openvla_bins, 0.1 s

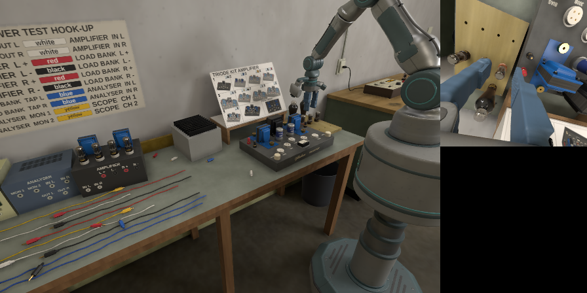R 499 -218 1265, 7 87 49, -84 31 -44, 42. Base. Camera 589, -7 -87 -49

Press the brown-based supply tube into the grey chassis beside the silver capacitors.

126 126 138 128 130 129 120 128 128 128
